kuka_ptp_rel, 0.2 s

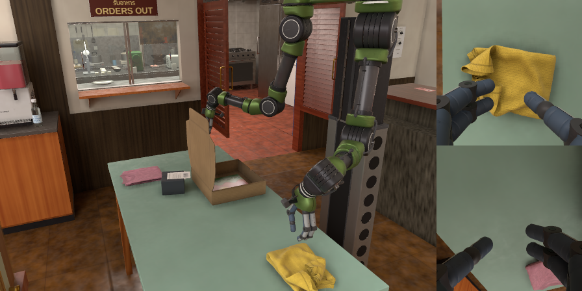R joints 58 10 89 -20 -66 -125, 350 -671 186, 24 0 -97, 26 96 6, 37, tips 0 -27 146, 12 27 147, -12 27 147. L joints 31 7 90 39 -111 64, 469 369 163, 12 0 -99, -3 -100 0, 33, tips 0 26 145, 12 -25 146, -12 -25 146. Torso joints 813. Base. Camera 1082 1131 805, -38 -86 -34, -91 42 -2

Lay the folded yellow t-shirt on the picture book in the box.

R: GRIP(37.3)
L: PTP_REL {A1 -0.43, A2 -0.07, A3 0.41, A4 0.15, A5 0.01, A6 0.58}
L: GRIP(33.2)
